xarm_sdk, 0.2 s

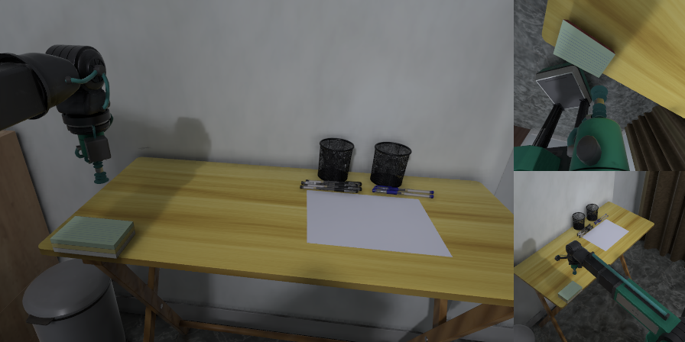R 460 -513 145, 0 0 -100, 0 -100 0, 40. Camera -110 -420 424, 70 -55 -45, -61 -79 2
arm.set_servo_cartesian([460.0, -513.4, 144.8, 179.9, 0.2, 0.0])
arm.set_gripper_position(850)

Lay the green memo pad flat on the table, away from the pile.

arm.set_servo_cartesian([489.4, -487.8, 112.7, 180.0, 0.0, 0.0])
